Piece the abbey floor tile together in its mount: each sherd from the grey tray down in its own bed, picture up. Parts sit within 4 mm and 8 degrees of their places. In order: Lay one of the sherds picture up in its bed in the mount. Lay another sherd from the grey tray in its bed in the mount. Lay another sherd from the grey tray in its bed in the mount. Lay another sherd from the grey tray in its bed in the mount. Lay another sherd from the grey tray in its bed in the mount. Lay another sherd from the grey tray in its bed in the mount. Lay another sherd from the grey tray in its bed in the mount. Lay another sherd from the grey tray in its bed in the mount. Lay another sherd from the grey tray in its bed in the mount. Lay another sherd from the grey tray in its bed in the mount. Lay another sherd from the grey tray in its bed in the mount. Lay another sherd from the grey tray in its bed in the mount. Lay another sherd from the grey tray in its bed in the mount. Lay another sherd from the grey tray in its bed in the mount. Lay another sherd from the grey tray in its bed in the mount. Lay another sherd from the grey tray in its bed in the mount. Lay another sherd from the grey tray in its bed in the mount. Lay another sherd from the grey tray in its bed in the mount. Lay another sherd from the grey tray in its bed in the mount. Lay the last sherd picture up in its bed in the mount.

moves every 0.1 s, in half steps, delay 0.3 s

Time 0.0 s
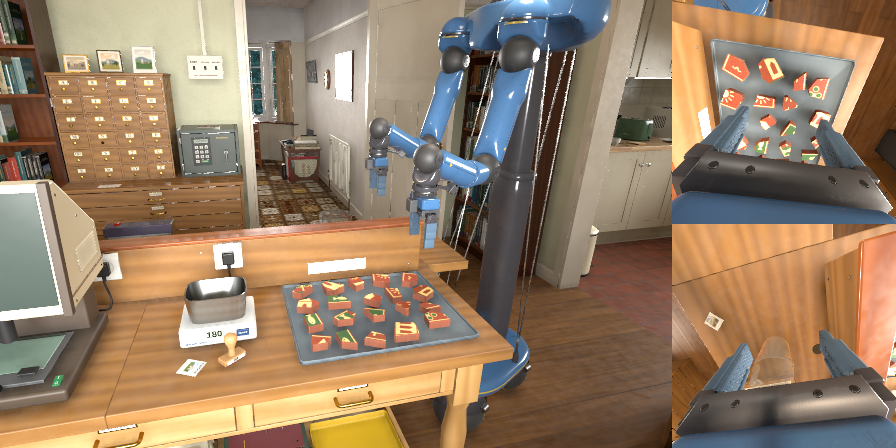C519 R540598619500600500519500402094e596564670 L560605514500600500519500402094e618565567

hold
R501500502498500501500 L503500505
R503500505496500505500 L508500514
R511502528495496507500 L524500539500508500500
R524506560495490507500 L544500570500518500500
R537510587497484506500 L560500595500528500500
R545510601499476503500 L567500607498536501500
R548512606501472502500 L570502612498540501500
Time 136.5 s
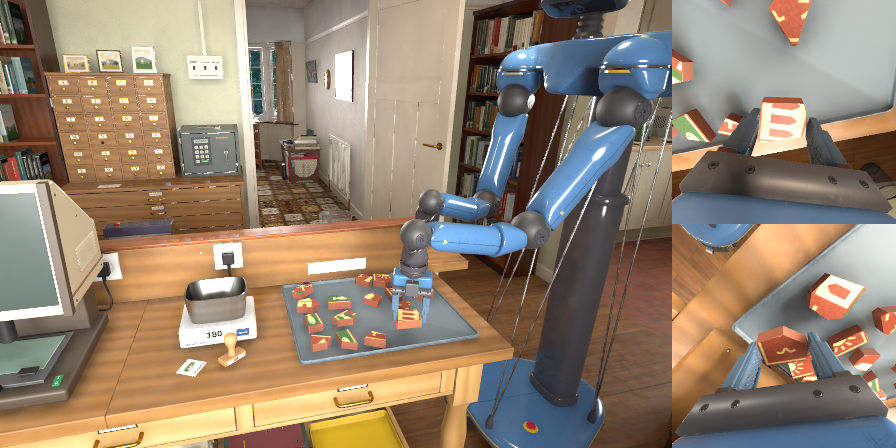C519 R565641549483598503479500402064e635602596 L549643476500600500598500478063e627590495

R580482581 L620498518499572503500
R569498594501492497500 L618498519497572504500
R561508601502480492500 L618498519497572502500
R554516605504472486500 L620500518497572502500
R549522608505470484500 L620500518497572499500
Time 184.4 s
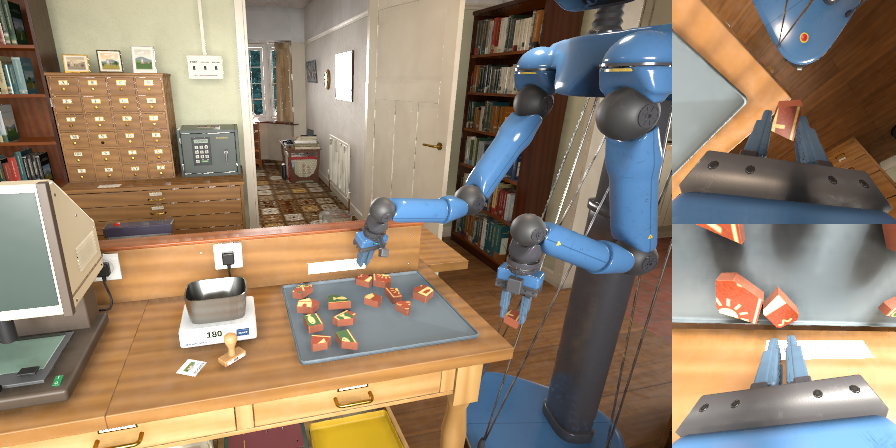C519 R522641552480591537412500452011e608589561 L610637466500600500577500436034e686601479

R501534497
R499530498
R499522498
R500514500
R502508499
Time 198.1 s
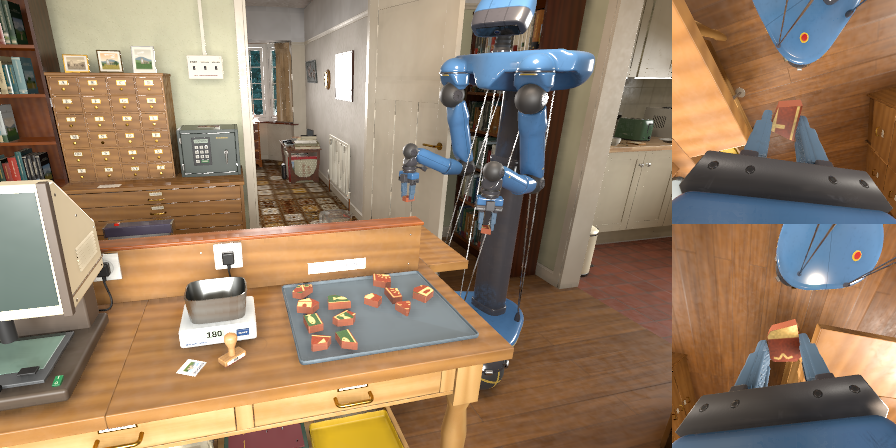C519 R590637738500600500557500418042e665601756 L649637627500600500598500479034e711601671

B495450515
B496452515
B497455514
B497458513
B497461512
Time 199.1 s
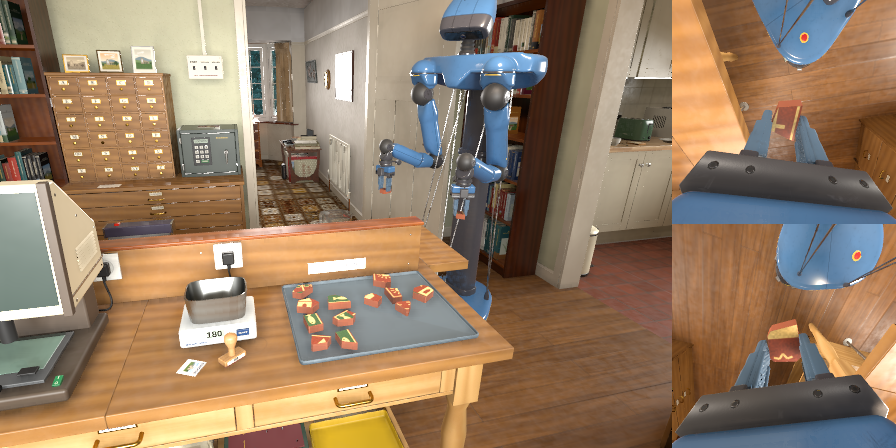C519 R566638775500600500566500425042e638601802 L636637670500600499599500490034e693601722

B499485505
B499490503
B499494502
B500497501
B503494504
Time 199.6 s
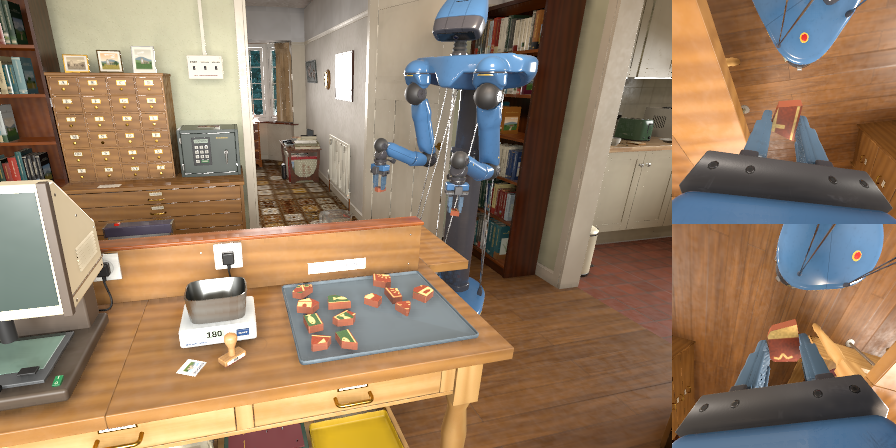C519 R560637782500600500568500426042e631601812 L633637680500600499600500492034e688601733

B506488509
B509479514
B512471518
B515464523
B518458528
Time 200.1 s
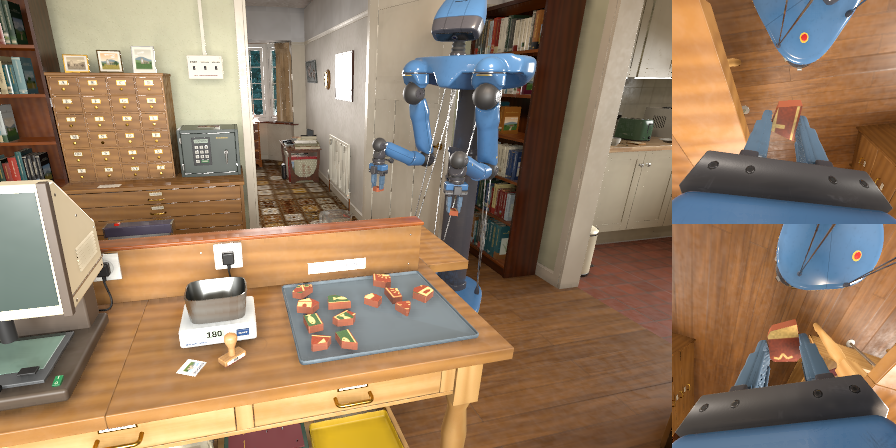C519 R557637782500600500569501428042e627601814 L632638681500600500600500494034e686601737

B521453531
B524448534
B525445537
B527442540
B528439542
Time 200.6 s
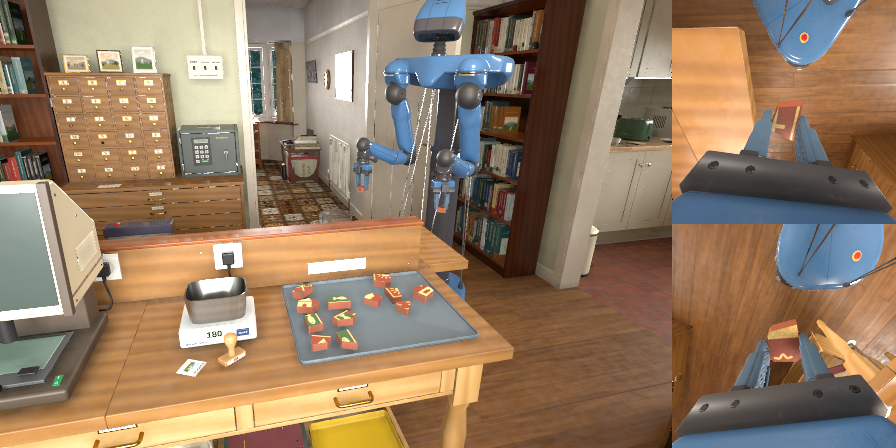C519 R535637785500600500576500435042e604601823 L620637692500600500600500504034e669601751

B529437542
B529437543
B529438542
B528439542
B527441540
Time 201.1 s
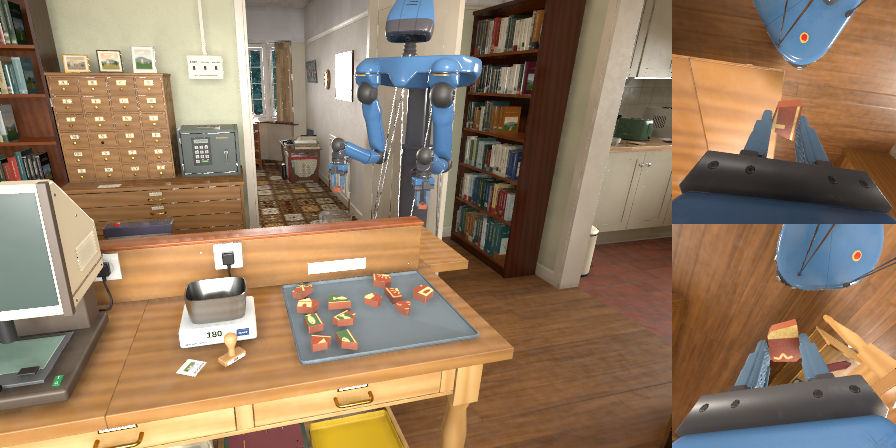C519 R498637784500600500586500449042e556601833 L597637707500600499598500521034e634601774

B526443538
B524447536
B522452533
B519457529
B516463524
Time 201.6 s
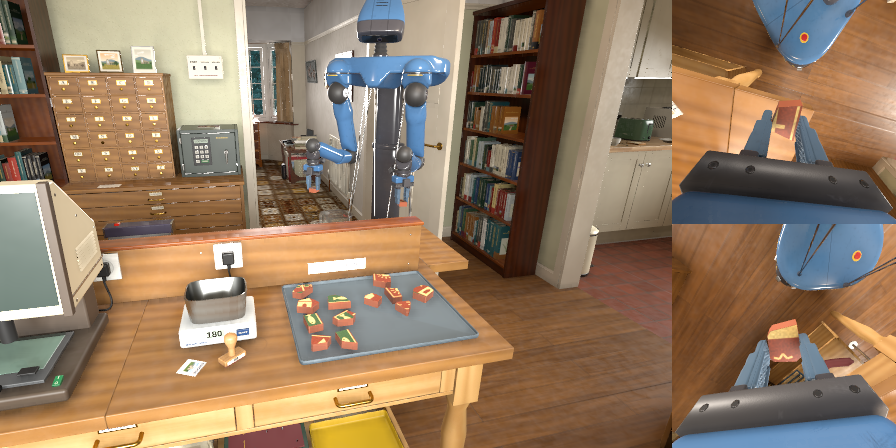C519 R466638777500600500593500463042e516601834 L576637716500600500593500536034e602601788

B513470520
B510477516
B507484511
B503491506
B503495504
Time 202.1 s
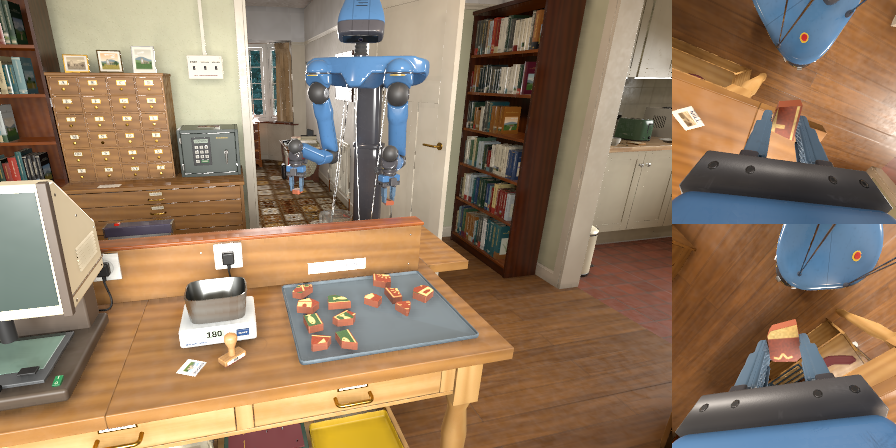C519 R449638771500600500596500471042e496601833 L564637719500600500590500544034e585601793

B508492509
B516484519
B524474530
B532466538
B538461544
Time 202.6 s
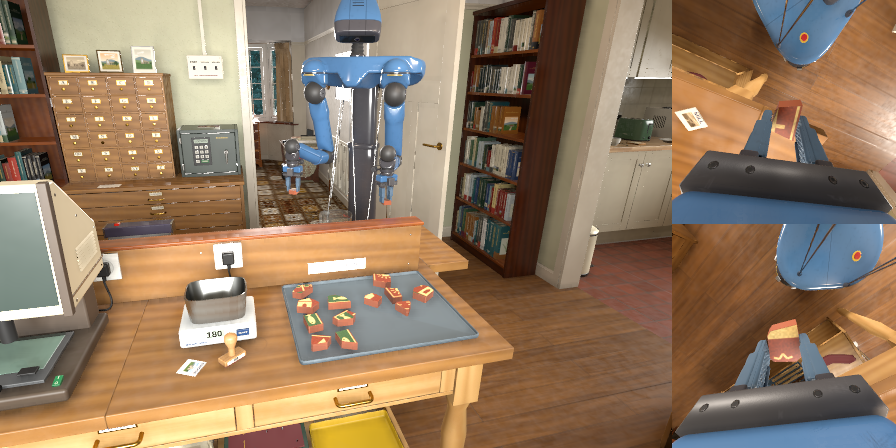C519 R445637767499600500597500474042e488601831 L562637720500600499588501547034e578601794

B541458548
B542457550
B541459549
B538462546
B534466541
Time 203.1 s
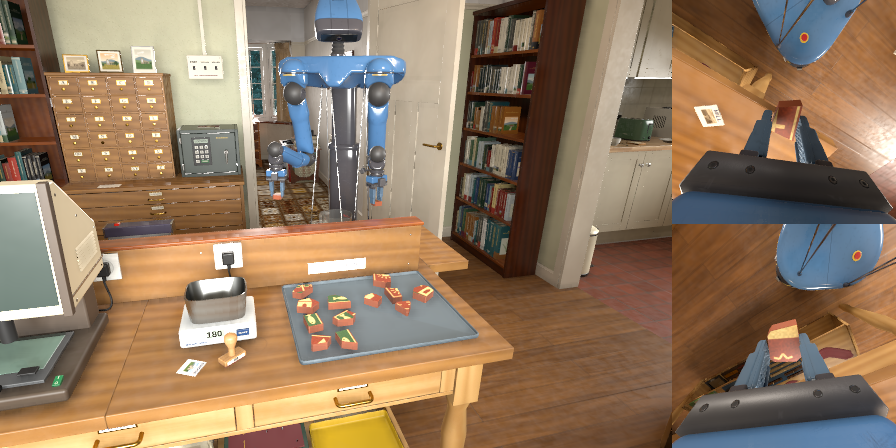C519 R423638739500600500600500492042e455601809 L547637714500600500579500562034e550601790

B528471535
B521478526
B512487516
hold
hold
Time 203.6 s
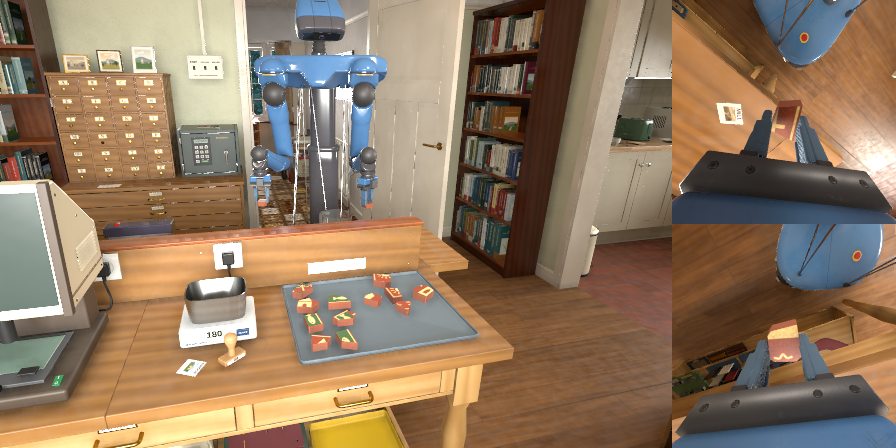C519 R412638716500600500600500506042e435601791 L537637707501600500569500572034e532601785

hold
hold
hold
hold
hold
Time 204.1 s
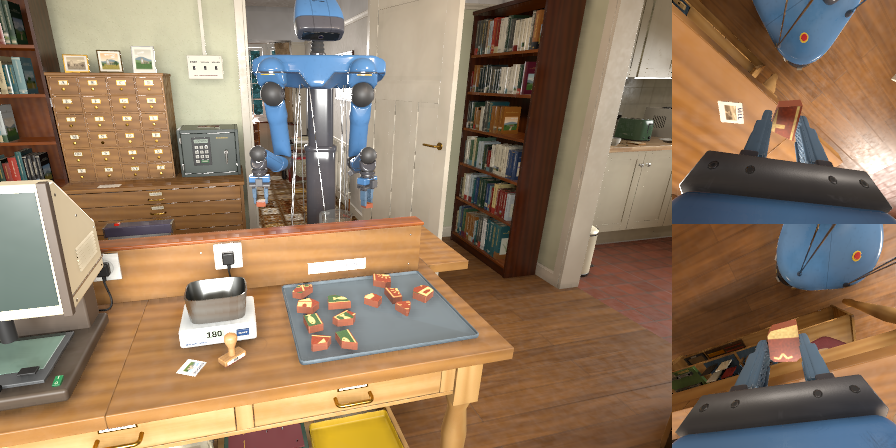C519 R412637714500600500600500507042e431601787 L538637707500600500568500573034e528601783

hold
hold
hold
L492498493498500501500
L480498484497502499500
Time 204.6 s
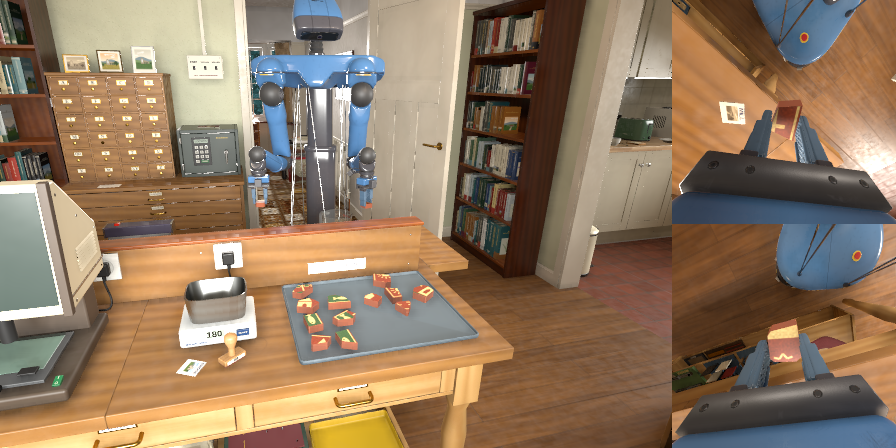C519 R411637713500600500600500507042e431601787 L537637707500600500568500573034e528601783

L454496466495504498500
L430492448492508502500
L414490436490516503500
L405486429490522503500
L401484425491524505500
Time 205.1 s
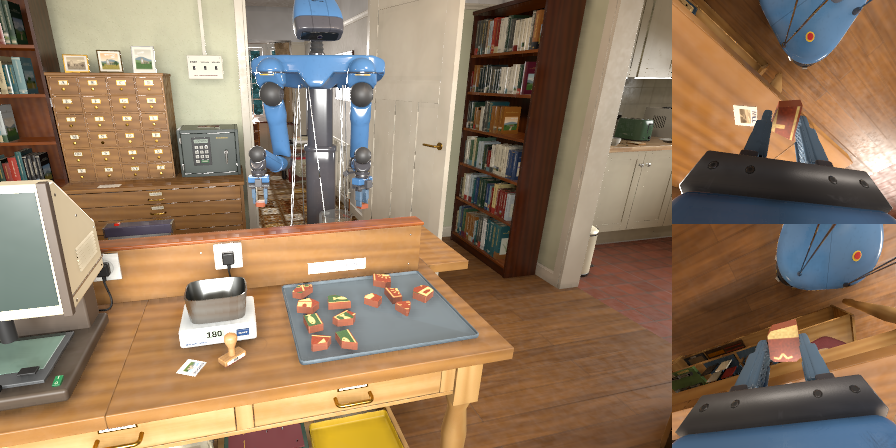C519 R411637713500600500600500507042e431601787 L530637701501600497570502572034e532602781

L400480423491524505500
L403478426493522504500
L403478426495522503500
L403478426497524502500
L405478425498524501500
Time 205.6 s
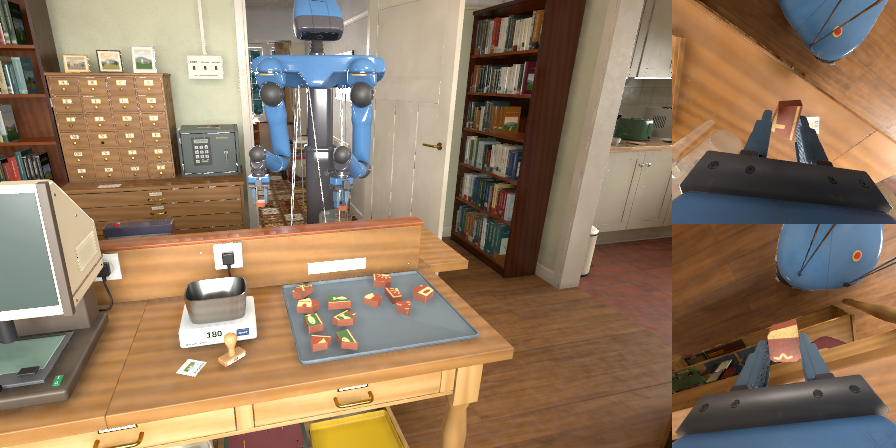C519 R411637713500600500600500507042e431601787 L501632680496599488584509554034e532606754

L406480422500524500500
L407486424502524499500
L409494423505522497500
L413502423509520492500
L421518429511514491500
